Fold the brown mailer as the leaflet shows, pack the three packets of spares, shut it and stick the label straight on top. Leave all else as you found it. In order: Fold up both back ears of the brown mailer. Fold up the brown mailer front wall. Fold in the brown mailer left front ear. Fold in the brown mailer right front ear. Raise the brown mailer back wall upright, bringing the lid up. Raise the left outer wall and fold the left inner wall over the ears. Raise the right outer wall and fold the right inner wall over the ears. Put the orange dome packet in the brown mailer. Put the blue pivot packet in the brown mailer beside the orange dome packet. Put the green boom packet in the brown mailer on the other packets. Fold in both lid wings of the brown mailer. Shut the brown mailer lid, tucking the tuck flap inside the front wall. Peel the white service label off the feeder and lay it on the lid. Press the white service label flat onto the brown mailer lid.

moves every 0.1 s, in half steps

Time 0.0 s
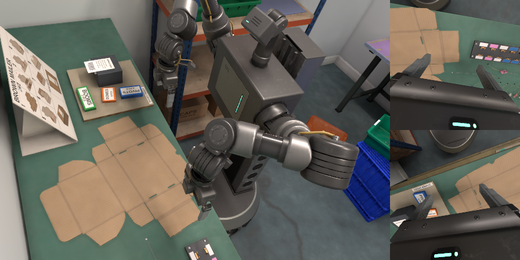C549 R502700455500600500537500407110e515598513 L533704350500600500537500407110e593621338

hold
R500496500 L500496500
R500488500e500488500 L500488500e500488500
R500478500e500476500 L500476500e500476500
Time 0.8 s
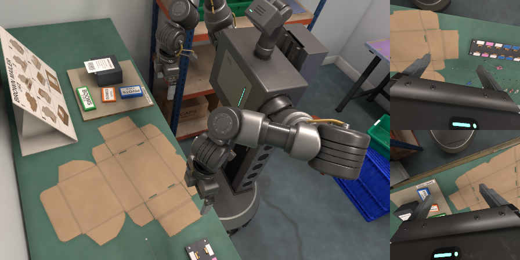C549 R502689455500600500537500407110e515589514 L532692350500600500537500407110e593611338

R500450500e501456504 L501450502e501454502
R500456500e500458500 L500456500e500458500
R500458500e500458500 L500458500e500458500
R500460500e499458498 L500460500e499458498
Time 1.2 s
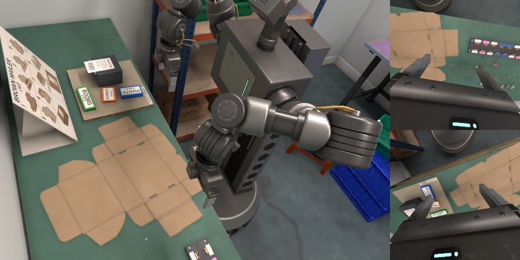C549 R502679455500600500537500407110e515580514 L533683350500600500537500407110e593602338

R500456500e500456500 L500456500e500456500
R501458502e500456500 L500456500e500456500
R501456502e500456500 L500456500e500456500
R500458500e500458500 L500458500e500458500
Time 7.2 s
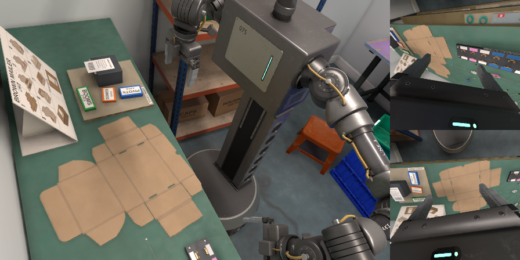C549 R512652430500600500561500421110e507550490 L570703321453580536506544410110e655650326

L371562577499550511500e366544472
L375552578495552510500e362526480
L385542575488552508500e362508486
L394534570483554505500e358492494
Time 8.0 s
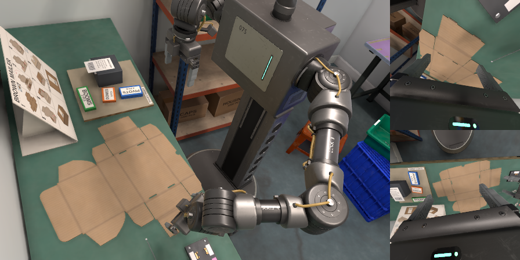C549 R511652430500600500561500421110e507549490 L523720349483587546434524429110e598649324

L441500514468544499500e396442530
L449492503468542499500e406440533
L456488493468536499500e418442532
L460484487468534499500e430442536
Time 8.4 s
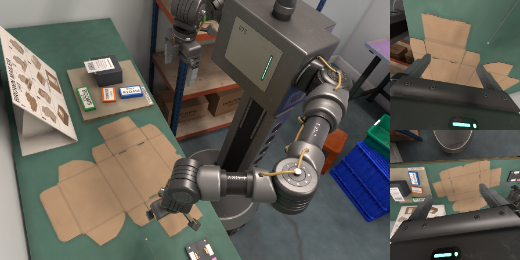C549 R511652430500600500561500421110e507550490 L513718349494596528416510447110e578637330

L465480481470530499500e439444533
L468478478472526498500e446452535
L472476477474522498500e456458533
L476476478479518498500e465458530
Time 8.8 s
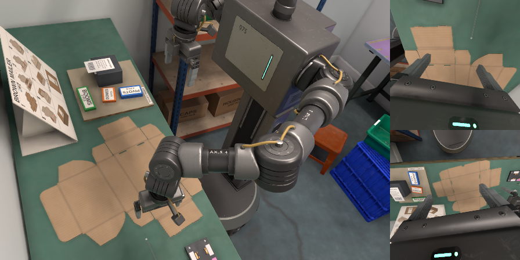C549 R511652430500600500561500421110e507549489 L506713345499600509407503463110e566627338

L483480480483514499500
L487482485485510500500
L491486490489508499500
L494492494
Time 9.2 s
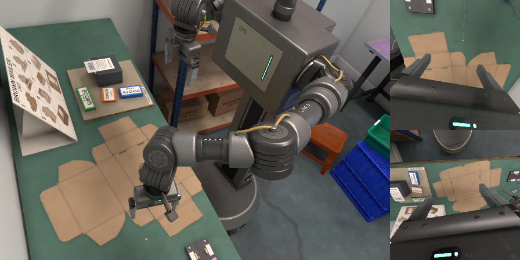C549 R512651430500600500561500421110e507550490 L504710342500600500405500470110e562621342

hold
hold
hold
R496504499500508500460 L503500501500500500460
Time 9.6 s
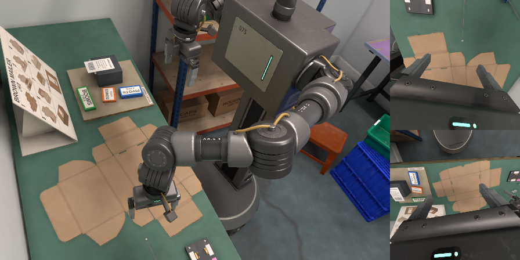C549 R511652430500600500561500421110e507550490 L503710341500600500405500470110e561621342

R472522498500544500460e440530489 L502506499500500500460
R446544494500584500460e409552482 L500512500500500500460
R429558493500606500460 L496518499500500500460
R426560491500610500460 L496518499500500500460
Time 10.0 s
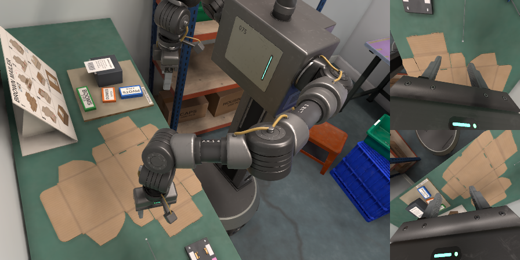C549 R500661429501600501505501400059e494558486 L503713341500600500405500470056e561623342

R433556491499608503460 L500516500498500501460
R437554492499608503460e435560486 L504514501498500501460
R438554494498608501463e434564489 L503514501500500500466
R431556494500610500500 L500516500
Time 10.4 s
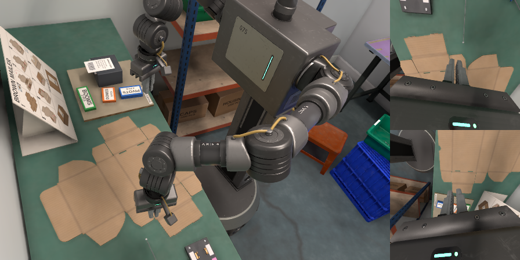C549 R486673427500600500432500427001e480570483 L504716341500600500405500470000e561625342

R429558493500608500500 L498518501
R431558492500608500500e448570493 L500516500
R433556491499610503500e447576498 L502514499
R433556493499610503500 L503514501
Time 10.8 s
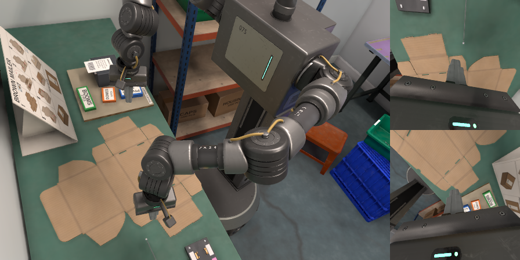C549 R472685425500600500400500497000e469585482 L504719341500600500405500470000e560627342

R431556494499610503500 L501516502
R433556491500608500500 L500516500
R433556491500610500500 L500516500
R433556491498610501500 L500516500
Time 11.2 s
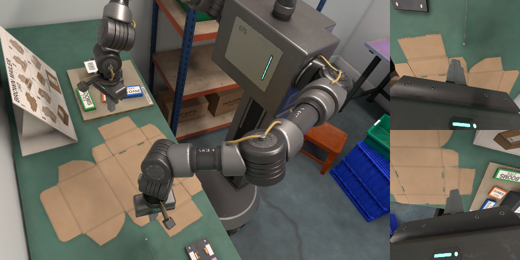C549 R457697424501600500428500569000e462599480 L503723342500600500405500470000e560629342

R433556491499608503500 L500516500
R433558493501610502500e486566483 L500516500
R441568493500608500500e490568482 L500516500500502500500
R452580494498608501500 L502516499
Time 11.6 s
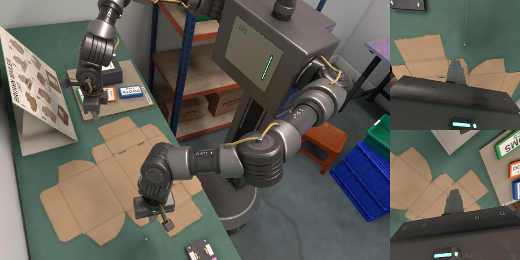C549 R444711423501600500499500600000e459614478 L504726342500600500404500471000e559632343

R474602496499608503500 L502516499
R491610499501600502500 L500514500
R502578499500562500500
R502530499498524501500
